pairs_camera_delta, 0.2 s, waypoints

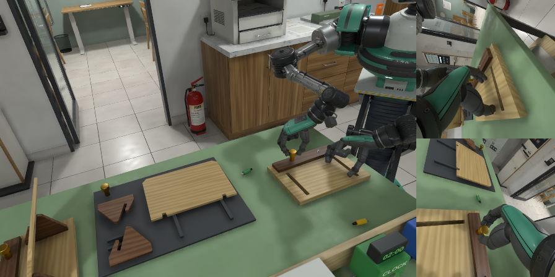R 284 43 962, 8 83 55, -97 -7 24, 22, tips 15 28 124, 23 65 125, 7 66 126, -10 42 56, -22 42 51. L 434 91 943, -45 85 25, 53 49 -70, 67, tips 13 -7 124, 22 -90 125, 7 -89 125, -10 -40 65, -21 -39 59. Base. Camera 665, -8 -83 -55

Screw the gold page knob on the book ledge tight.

R: position x=+0 y=+0 z=+0 rotation rx=-1.4 ry=-14.9 rz=-9.9 grip=+4 thumb thumb_x=+0 thumb_y=-3 thumb_z=+0 index index_x=+0 index_y=+3 index_z=+0 middle middle_x=+0 middle_y=+3 middle_z=+0 ring ring_x=+0 ring_y=+1 ring_z=+0 little little_x=+0 little_y=+0 little_z=+0 | L: position x=+2 y=+6 z=+3 rotation rx=-0.4 ry=+0.4 rz=-0.7 grip=+1 thumb thumb_x=+3 thumb_y=+0 thumb_z=+1 index index_x=+2 index_y=+2 index_z=+1 middle middle_x=+0 middle_y=+0 middle_z=+0 ring ring_x=+0 ring_y=+0 ring_z=-1 little little_x=+0 little_y=+0 little_z=+0 | base forward=+1 left=+0 turn_left=+0.0
